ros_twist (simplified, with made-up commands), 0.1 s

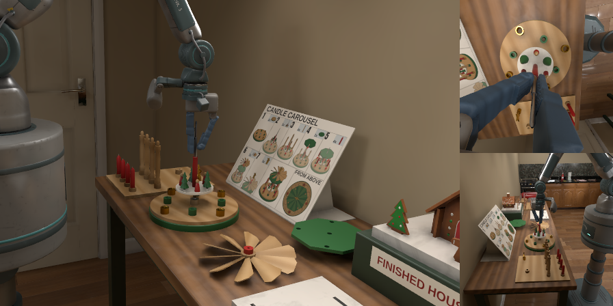R 494 -120 176, 1 0 -100, -79 62 -1, 7. Base. Camera -234 -1080 481, 64 72 -25, 75 -66 5

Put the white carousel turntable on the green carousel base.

twist: {linear: {x: 0.001, y: 0.003, z: -0.055}, angular: {x: 0.00, y: 0.00, z: 0.00}}
gripper: {position: 0.000}
cmd_vel: {linear: {x: 0.000, y: 0.000}, angular: {z: 0.00}}
